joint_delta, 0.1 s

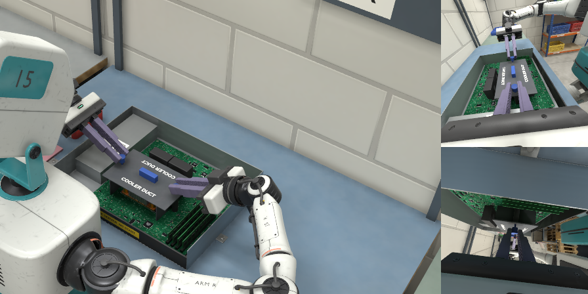R joints 99 68 -101 108 -29 55 -74, 422 -118 86, -2 88 -47, -100 -2 0, 17. L joints 82 64 -81 114 -45 48 -56, 418 64 85, 3 -88 -47, -100 -3 0, 17. Torso joints 216. Base. Camera -529 -819 1265, 64 40 -66, 58 -81 7

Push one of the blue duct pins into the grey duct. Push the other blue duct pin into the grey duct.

R494497498497496497496483 L495498496500495498498483 B500500500
